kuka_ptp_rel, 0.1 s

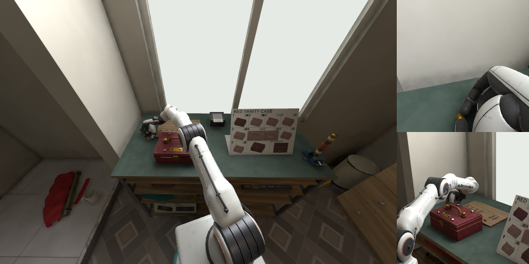R joints -7 66 46 36 68 -66, 801 294 6, -32 43 -84, 78 62 2, 2, tips 24 49 155, 26 81 157, 9 64 89, -14 61 80, -31 59 73. Torso joints 496. Base. Camera 23 132 708, 70 -22 -68, -30 -95 0

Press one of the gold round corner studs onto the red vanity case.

PTP_REL {A1 0.01, A2 0.03, A3 -0.18, A4 -0.11, A5 0.12, A6 0.10}
GRIP(0.1)
